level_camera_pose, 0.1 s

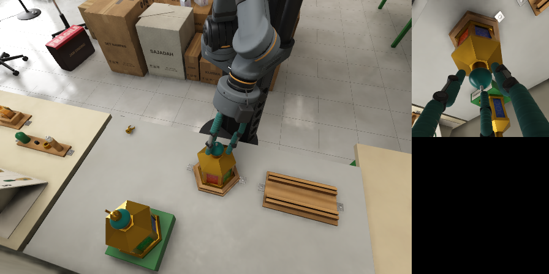R 22 529 331, -25 94 -23, 93 16 -33, 56. Base. Camera 718, -2 83 56, 100 2 0
R505632333475594477593516467056 B500500500

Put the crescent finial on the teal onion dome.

R506630333
